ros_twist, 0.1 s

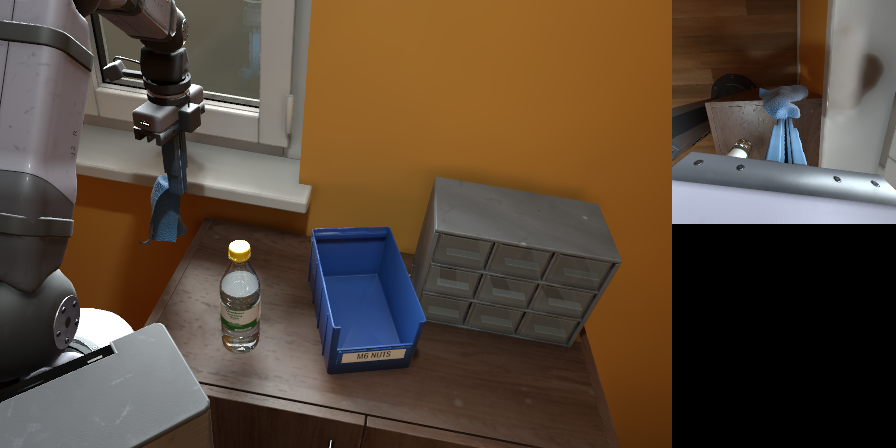R 412 -290 190, 0 0 -100, 57 -82 0, 2. Camera -328 -14 738, 59 -52 -62, -59 -80 10

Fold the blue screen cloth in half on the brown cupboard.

twist: {linear: {x: 0.117, y: 0.127, z: -0.075}, angular: {x: -0.02, y: 0.02, z: -0.20}}
gripper: {position: 0.000}
